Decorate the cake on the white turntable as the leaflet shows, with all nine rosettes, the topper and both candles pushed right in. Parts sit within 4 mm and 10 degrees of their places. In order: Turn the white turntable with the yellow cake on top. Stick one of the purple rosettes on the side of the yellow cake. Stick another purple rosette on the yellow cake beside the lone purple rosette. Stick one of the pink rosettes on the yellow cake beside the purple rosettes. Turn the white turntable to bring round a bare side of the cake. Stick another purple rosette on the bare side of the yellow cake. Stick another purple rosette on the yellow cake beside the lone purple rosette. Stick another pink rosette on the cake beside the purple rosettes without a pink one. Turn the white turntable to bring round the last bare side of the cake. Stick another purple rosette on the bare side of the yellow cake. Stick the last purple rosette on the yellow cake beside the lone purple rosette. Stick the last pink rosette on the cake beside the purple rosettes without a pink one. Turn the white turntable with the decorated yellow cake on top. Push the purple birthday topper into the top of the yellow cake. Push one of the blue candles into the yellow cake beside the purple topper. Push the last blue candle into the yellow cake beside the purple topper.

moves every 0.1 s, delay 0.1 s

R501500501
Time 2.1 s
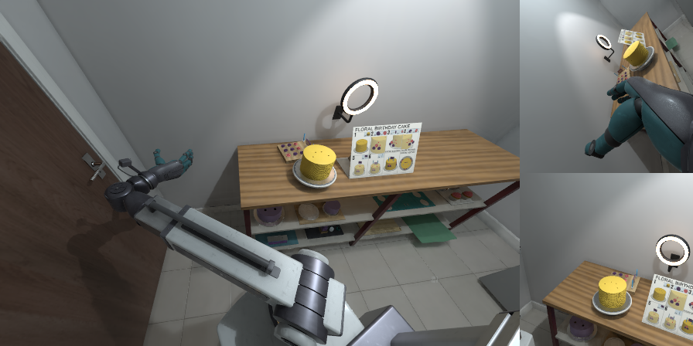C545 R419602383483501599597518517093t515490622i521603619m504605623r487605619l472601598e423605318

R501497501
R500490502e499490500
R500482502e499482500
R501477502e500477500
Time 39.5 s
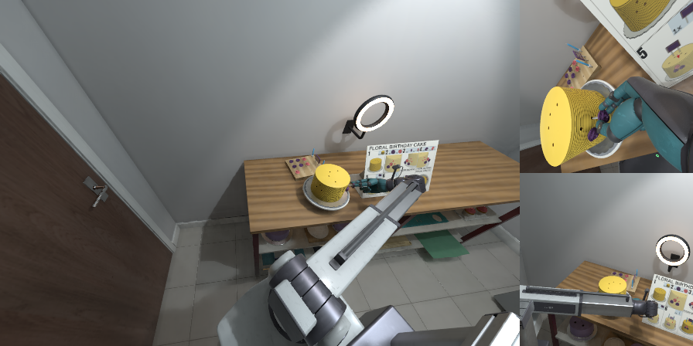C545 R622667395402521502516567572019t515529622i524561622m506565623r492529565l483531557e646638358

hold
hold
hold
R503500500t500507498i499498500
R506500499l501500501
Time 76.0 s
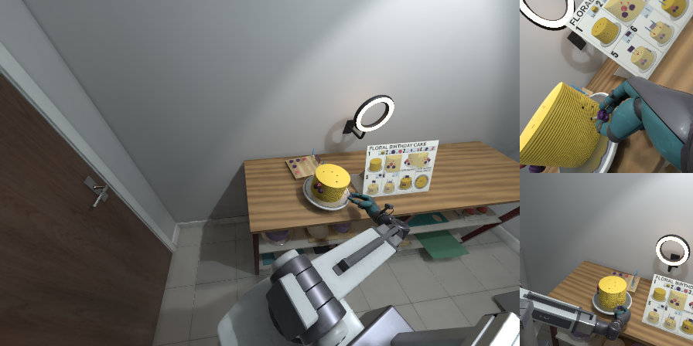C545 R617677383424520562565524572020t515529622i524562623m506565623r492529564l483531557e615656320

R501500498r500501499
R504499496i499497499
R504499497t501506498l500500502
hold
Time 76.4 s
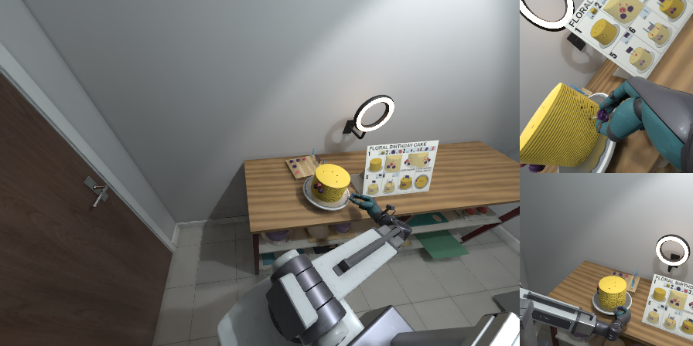C545 R618677381424520562565524572020t515529622i524563623m506565623r492529564l483531557e617656319

hold
hold
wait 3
R499500501500498500500
R498501503501496501500
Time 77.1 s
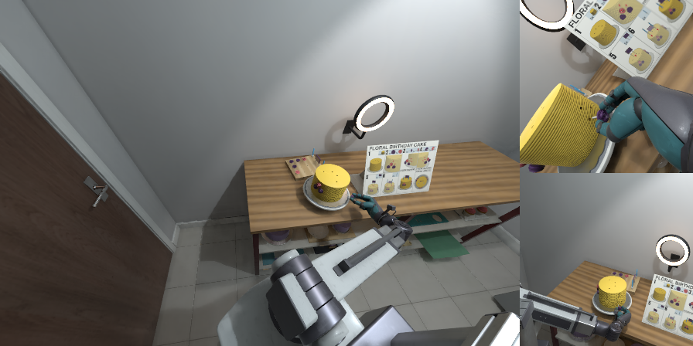C545 R618677382423520561564524573020t515528622i524563622m506565623r492529565l482531558e617656319

R497501503501496501500
R496500503500497500500
R497499503
hold
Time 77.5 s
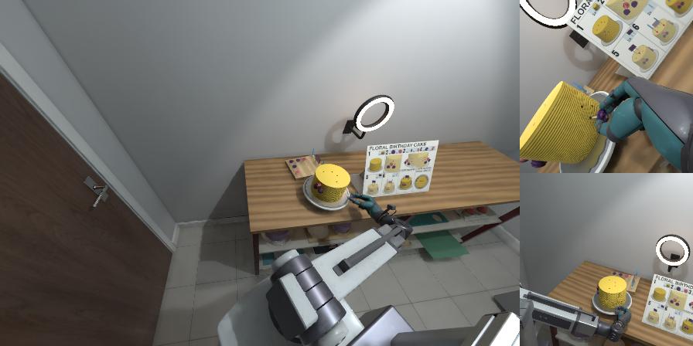C545 R617677382420519558561524576020t515528622i524563622m506565623r492529565l482531558e618656321

R498500502
R497500502
hold
R498500501
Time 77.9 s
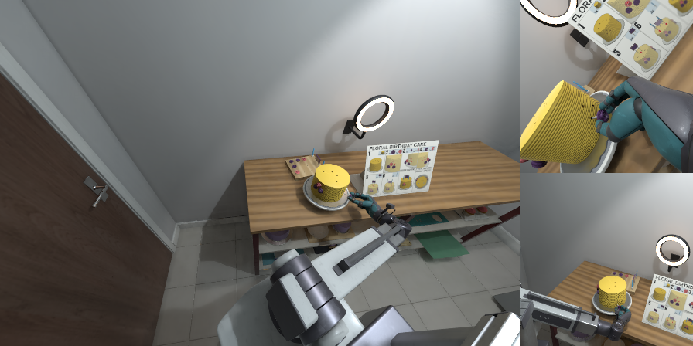C545 R616677383420519557560524576020t515528622i524563622m506565623r492529565l482531558e618656321

R497500502
R496500502
R496499503
R496499504
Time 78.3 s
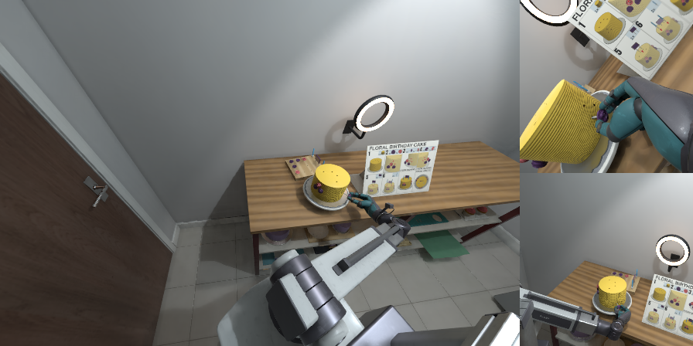C545 R615677384420519558560524576020t515528622i524563622m506565623r492529565l482531558e617656322

R495500504
R494500504
R494500504
R495500504
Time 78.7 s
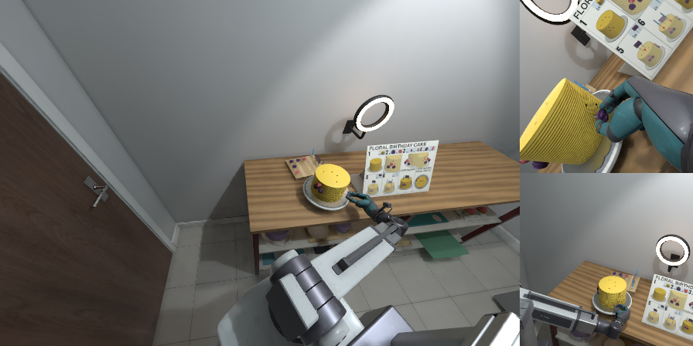C545 R614677385420519558561524576020t515528622i524563622m506565623r492529565l482531558e616656323

R495500504
R495500504
R500500500t500508498m499496499l501500500
hold
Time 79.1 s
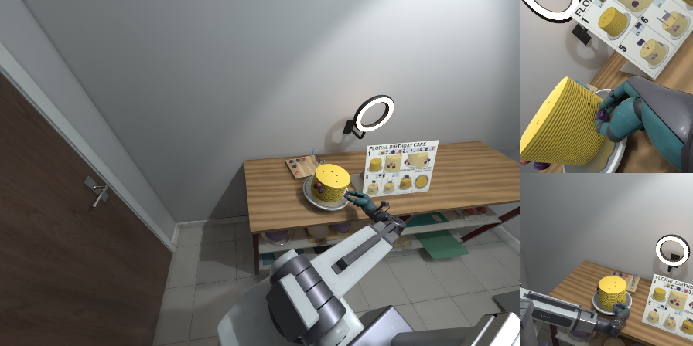C545 R612677386420519557560524576020t516528622i524563622m506565623r492529565l482531558e614656324

Ri500496500
Rl501500500
hold
Rt499509498i499495499m500495499
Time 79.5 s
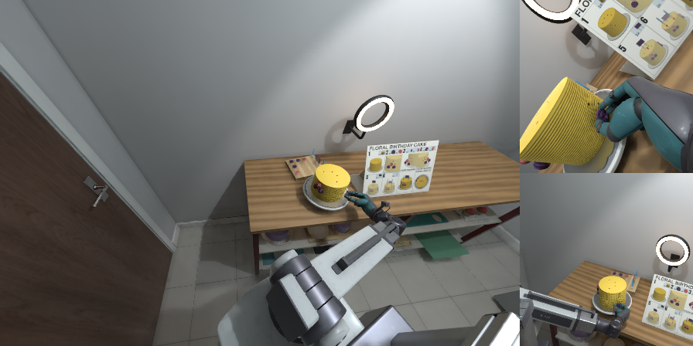C545 R613677386420519558560524576020t516529622i524563623m505565623r492529564l483531557e615656323

R499500501t499510497i499494499m500494498
R497500502t500512497
R496500503501501500500
R499500501500500500500
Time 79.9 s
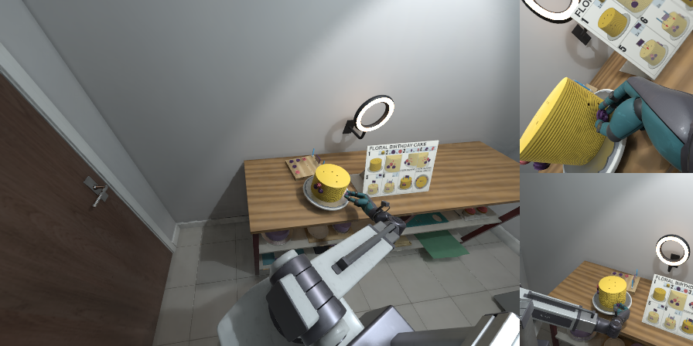C545 R613677386420519558561524576019t515529622i524562623m505564623r492529564l483531557e615656323

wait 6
Rt500506498i499498499m500498499
Rt500499500i500501500m500501500r500500501l500500501
Rr500501500l499500500
Rr500500499l501500500
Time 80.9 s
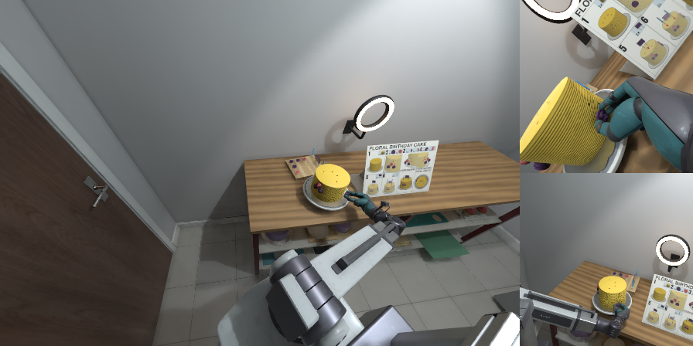C545 R613677386420519558561524576022t515527622i524563623m505565623r492529565l482531557e615656324

Rt500499500i500501500m500501500r500500499l501500500
Rt500499500i500502500m500502500
Rt500496500i500506500m500504500
Ri500503500m500503500
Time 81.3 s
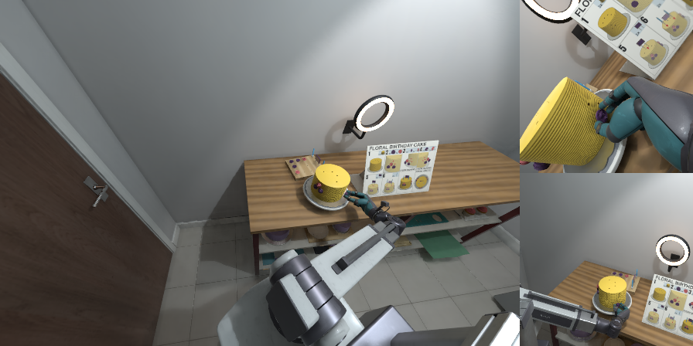C545 R613677386420519558561524576026t515525622i524566623m505567623r492529564l483531557e615656324

Rt500499500i500504500r500500504l500500502
Rt500502500r499500507l500500509
Ri499501500m501500500r499501506l500500506
Rl500501509
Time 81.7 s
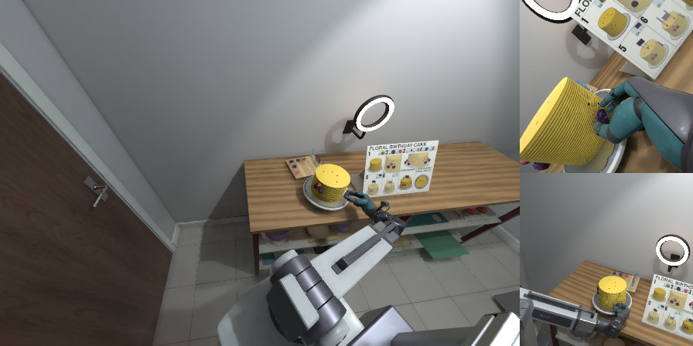C545 R613677386420519558561524576029t515525622i524569623m506569623r492530571l482531563e614656324

Rr500501503
Rr500501503l500501506
Rr500501503l500501502
R502500498r499500502l500501502
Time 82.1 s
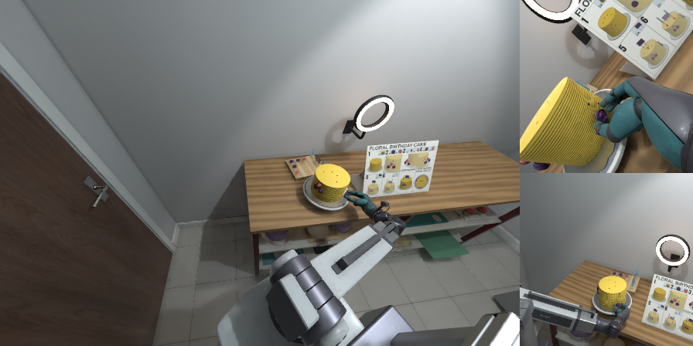C545 R613677386420519558561524576028t516526622i524569623m506569623r492531576l482531569e614656323

R508500493r500500502l500501502
R508500489501500500500
R503501487r500500501
R496501487
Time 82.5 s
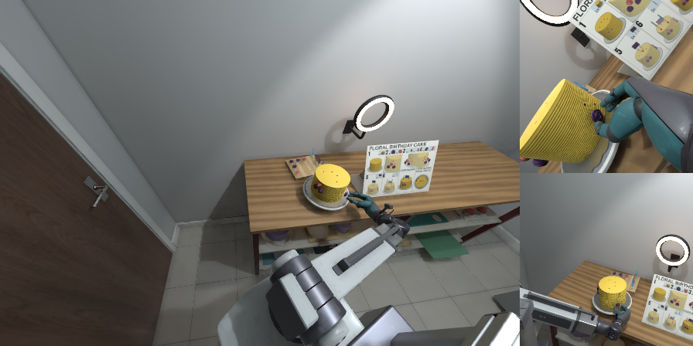C545 R615677383420518558561524576028t516526622i524569623m506569623r492531578l481532570e617657321

R491501489
R491501494
R495500498
R498500500
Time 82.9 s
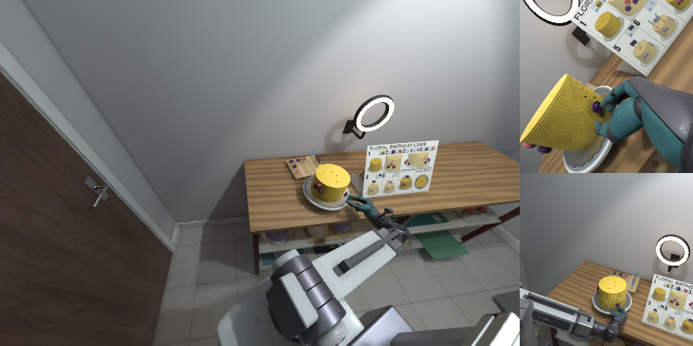C545 R613678379421518558561524576028t516526622i524569623m506569623r491531578l481532570e614657317

hold
hold
R498500502
R497500503
R496499503
